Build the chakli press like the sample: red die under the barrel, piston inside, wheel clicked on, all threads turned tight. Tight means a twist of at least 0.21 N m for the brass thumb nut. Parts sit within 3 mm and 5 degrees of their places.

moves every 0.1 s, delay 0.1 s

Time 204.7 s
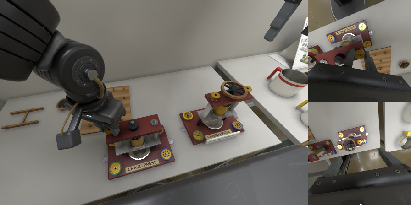C551 R584534329500600500597500523110e607471269 L468581288500600500404500527029e407494290

L500501500500442500500e500498499
L500500500500442500500
L500499499500442500500
L500500499500442500500e499498499
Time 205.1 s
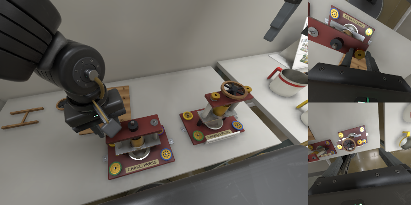C551 R584534329500600500597500523110e607471269 L468581288500600500416500446037e408494290

L500500500500441500500
L500500500500441500500
L500500500500442500500e499497497
L500500500500442500500
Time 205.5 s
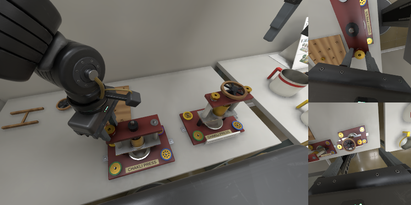C551 R584535329500600500597500523110e607471269 L468582288500600500487500401037e408493290

L500499500500441500500
L500500500500442500500
L499500500500442500500e501496497
L499500500500442500500
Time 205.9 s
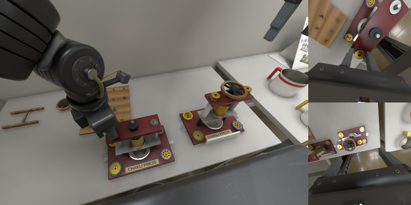C551 R584534329500600500597500523110e607471269 L468581288500600500567500426037e407493289

L500500499500442500500
L500500499500443500500
L500500500500442501500e503497498
L500500501500442501500
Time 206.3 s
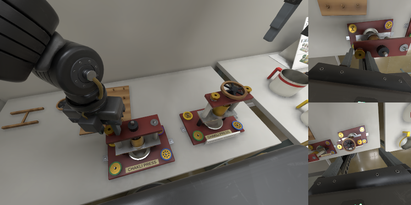C551 R584535329500600500597500523110e607471269 L467582288500600500600500503037e407492289

L500500500500443500500
L500500500500442500500e500497498
L500500500500441500500
L500499500500442500500
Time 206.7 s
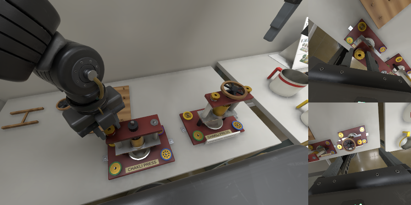C551 R584534329500600500597500523110e607471269 L467582288500600500562500578037e408491288

L500500499500442500500
L500500500500441500500e501497498
L500500500500442500500
L500500500500450500482
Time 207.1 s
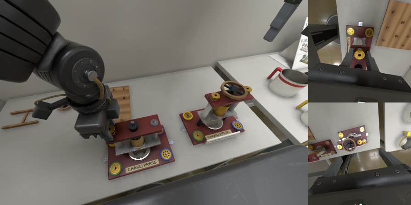C551 R584535329500600500597500523110e607471269 L468582288500600500481500598037e408490287

L500500499500489500500
L500500500500531500500e500500500
L500500500500551500500
L500500500500554500500
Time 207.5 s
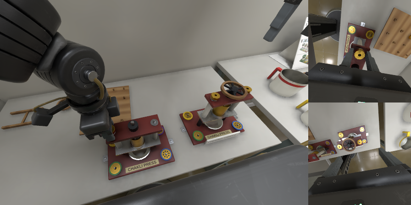C551 R584535329500600500597500523110e607471269 L468582288500600500483500598037e408490287

L500500500500556500500e500501500
L500500500500555500500
L500500500500555500500
L500500500500555500500
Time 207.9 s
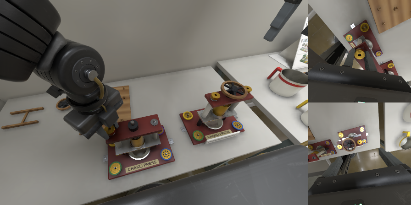C551 R584534329500600500597500523110e607471269 L468582288500600500561500579029e408490288

L500500500500556500500e500500500
L500500500500556500500
L500500500500555500500
L500500500500556500500
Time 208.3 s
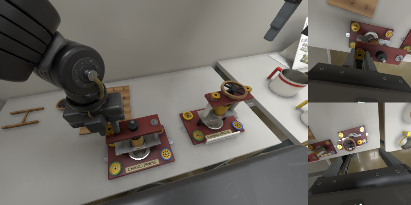C551 R584534329500600500597500523110e607471269 L468582288500600500600500509029e408491288

L500500500500556500500e499500501
L500500500500556500500
L500500500500556500500
L500500500500555500500e499501501
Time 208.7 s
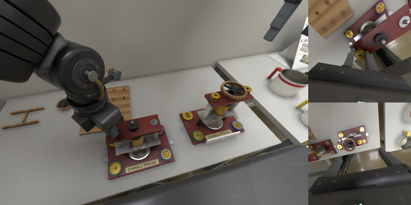C551 R584534329500600500597500523110e607471269 L467582288500600500574500433029e408492289

L500500500500555500500
L500500500500555500500
L500500500500555500500e499501501
L500500500500555500500
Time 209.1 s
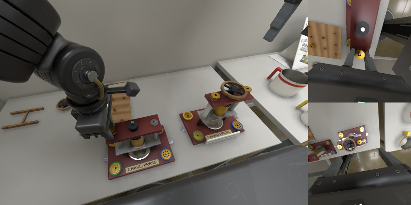C551 R584535329500600500597500523110e607471269 L467582288500600500501500400029e408493290

L500500500500556500500
L500500500500552500500e499501500
L500500500500533500500
hold
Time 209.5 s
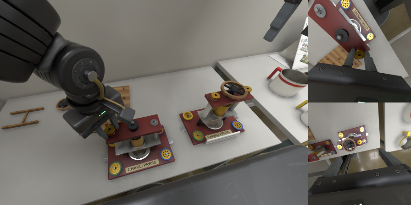C551 R584534329500600500597500523110e607470269 L467582288500600500432500427029e408493290

hold
hold
L500499500500515500500
L500499500500527500500
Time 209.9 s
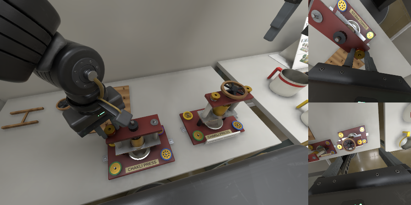C551 R584534329500600500597500523110e607470269 L467582288500600500427500432029e407493290

L500499500500520500500
hold
hold
hold
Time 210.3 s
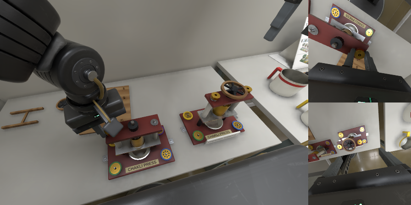C551 R584534329500600500597500523110e607470269 L468582288500600500413500451029e407494290

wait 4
L500498500500515500500
L500498500500527500500
L500498500500520500500
L500498500500507500500
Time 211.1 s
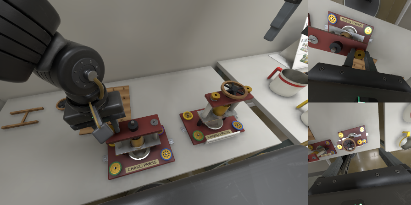C551 R584534329500600500597500523110e607470269 L468582288500600500404500473029e407494291

hold
hold
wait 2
L500498500500514500500e500497498
L500498500500526500500
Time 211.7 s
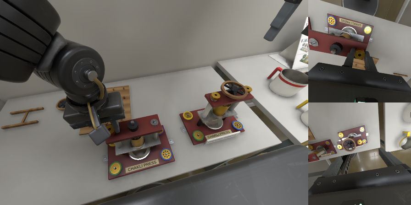C551 R584534329500600500597500523110e607470269 L468582288500600500403500476029e407494291

L500498500500520500500
L500498500500507500500
hold
hold
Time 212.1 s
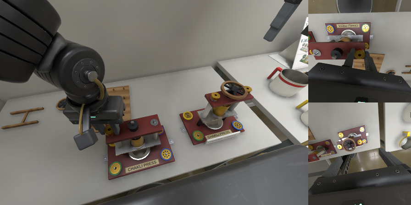C551 R584534329500600500597500523110e607471269 L468582288500600500400500501029e407494291

hold
L500498500500515500500
L500498500500527500500
L500498500500520500500
L500498500500508500500
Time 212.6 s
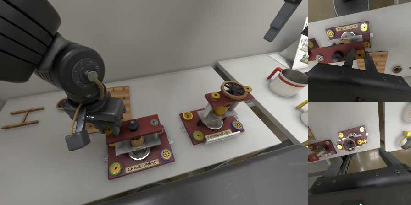C551 R584534329500600500597500523110e607471269 L468582288500600500401500515029e407495291

hold
hold
L500498500500500500510
L500498500500500500508
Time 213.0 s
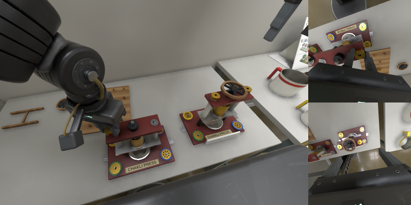C551 R584534329500600500597500523110e607471269 L468582288500600500404500527029e407495291

hold
hold
L500500499499496500500
L500501499499478500500e501497498
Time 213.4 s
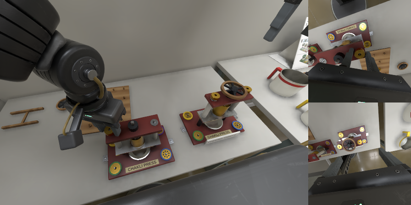C551 R584535329500600500597500523110e607471269 L468581288500600500404500527037e407495291

L500501500500459500500
L499500500500450500500
L499499500500448500500
L500500500500447500500e501497498
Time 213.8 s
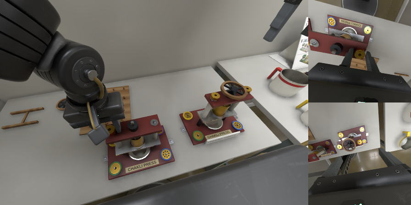C551 R584535329500600500597500523110e607471269 L468582288500600500403500477037e407494290

L500500500500447500500
L500500499500448500500
L500499500500450500482
L500500500500469500500
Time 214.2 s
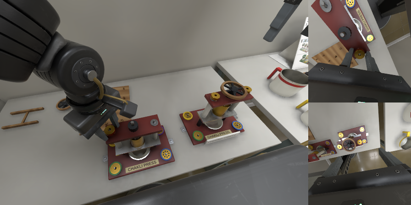C551 R584535329500600500597500523110e607471269 L467582288500600500455500411037e407494290

L500500500500488500500
hold
L500500500500503500500
L500500500500521500500e501498498
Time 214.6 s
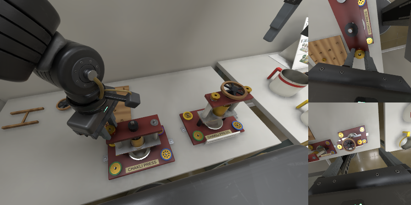C551 R584535329500600500597500523110e607471269 L468582288500600500473500404029e407494290

L500500500500539500500
L500500500500548500500
L500500500500547500500
L500500500500529500500
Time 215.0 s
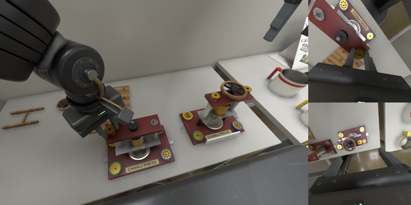C551 R584535329500600500597500523110e607471269 L468582288500600500426500433027e407494290

L500500500500511500500
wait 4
L500501500
hold
hold
L500501500500516500500
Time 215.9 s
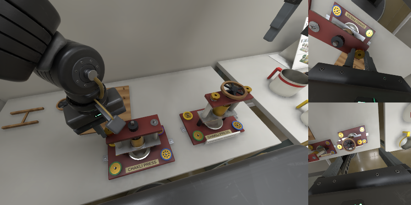C551 R584535329500600500597500523110e607471269 L468582288500600500416500446027e407494291

L500501500500528500500e501499499
L500501500500522500500
hold
L500501500500504500500
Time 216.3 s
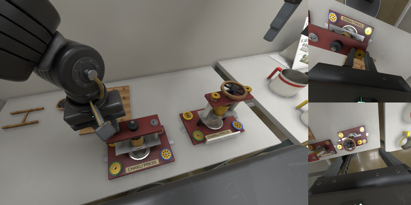C551 R584534329500600500597500523110e607471269 L468582288500600500406500465028e407494290

hold
L500501500500503500514
hold
hold
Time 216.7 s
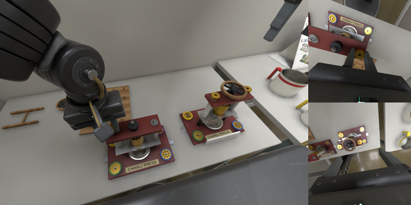C551 R584534329500600500597500523110e607471269 L468582288500600500405500469028e407494290

hold
hold
hold
L500498499
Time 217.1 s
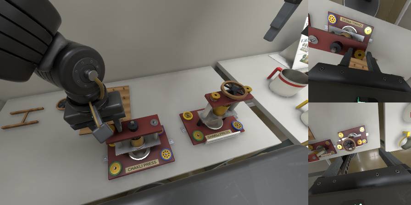C551 R584534329500600500597500523110e607471269 L468582288500600500405500470042e407494290

L500491499
L499482501500498500500
L494473510500490500500
L489469520500481500500
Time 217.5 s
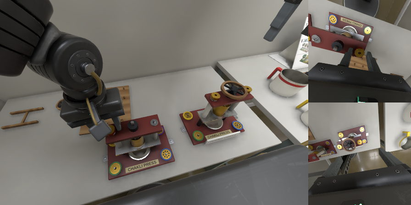C551 R584534329500600500597500523110e607471269 L467578288500600500405500469042e406492288

L482478531500474500500e487488483
L477491539500470500503e490492488
L476500542500468500500e492500496
L477506540500468500500e497501499
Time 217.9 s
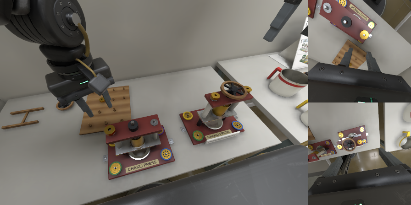C551 R584535329500600500597500523110e607471269 L461569301500600500421500438045e401487282

L478510538500467501500e498504503
L479512536501467501500e498509508
L480514534501467500500
L480515533501467500500e500511510
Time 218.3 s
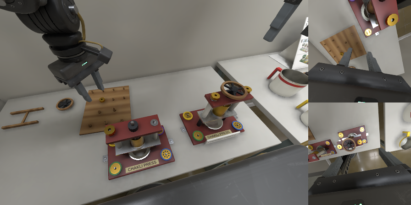C551 R584535329500600500597500523110e607471269 L451572317500600499459499409045e400490283

L481517532500467501500e504508509
L483518531501467501500e503512511
L484519530501467500500e500518514
L483520529500468500500
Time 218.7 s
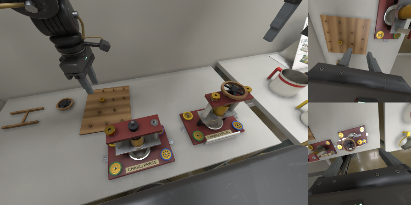C551 R584534329500600500597500523110e607471269 L443579331500600500508500400045e400495288

L482523529500468500500
L483526529501467501500
L484528529501467501500
L485531528501468500500
